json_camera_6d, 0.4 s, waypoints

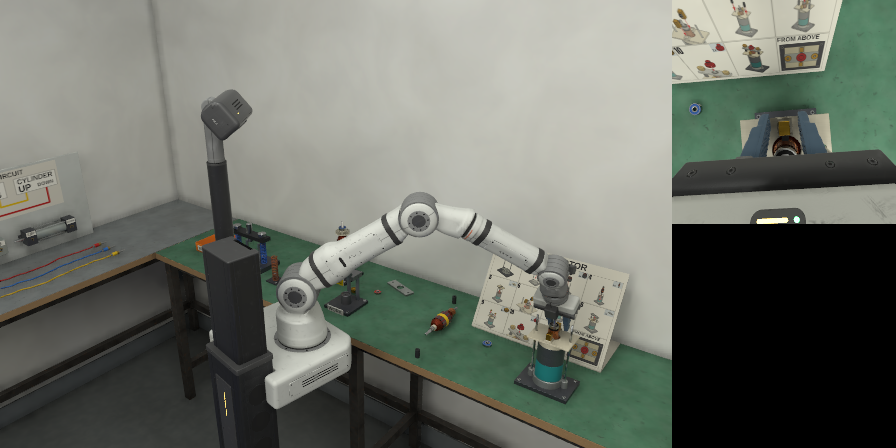R 624 280 1671, 30 71 64, 77 21 -60, 33. Base. Camera 1899, -3 -92 -38
{"arm": {"position": [0.624, 0.280, 1.671], "rotation": [0.564, -0.674, 0.477, 0.768, 0.215, -0.603], "gripper": 0.033}, "base": [0.000, 0.000, 0.000]}

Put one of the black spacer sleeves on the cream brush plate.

{"arm": {"position": [0.617, 0.246, 1.671], "rotation": [0.562, -0.676, 0.476, 0.767, 0.213, -0.605], "gripper": 0.033}, "base": [0.000, 0.000, 0.000]}
